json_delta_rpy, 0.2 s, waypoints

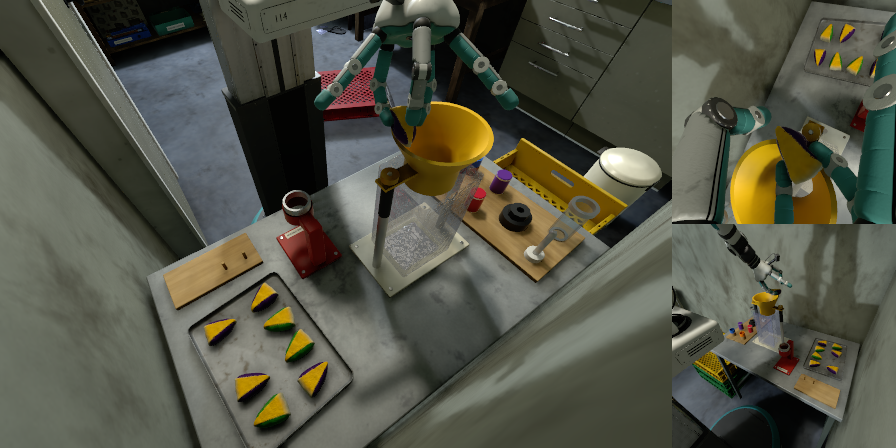R 558 -63 410, 50 -36 -79, -66 43 -61, 50, tips 0 -33 147, 111 -36 131, 20 27 147, -19 27 147, -113 -37 129. Camera 817 -334 673, -50 30 -81, 54 84 -3

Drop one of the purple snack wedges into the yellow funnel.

{"arm": {"position": {"x": 6.6, "y": 76.4, "z": -18.5}, "rotation": {"roll": 1.1, "pitch": -1.1, "yaw": 4.0}, "grip": 0.30, "thumb": {"thumb_x": 0.0, "thumb_y": -0.2, "thumb_z": 0.3}, "index": {"index_x": 3.1, "index_y": -0.9, "index_z": -3.2}, "middle": {"middle_x": -3.9, "middle_y": -1.4, "middle_z": -1.2}, "ring": {"ring_x": 3.2, "ring_y": -0.2, "ring_z": -0.9}, "little": {"little_x": 0.1, "little_y": -0.1, "little_z": 0.1}}}
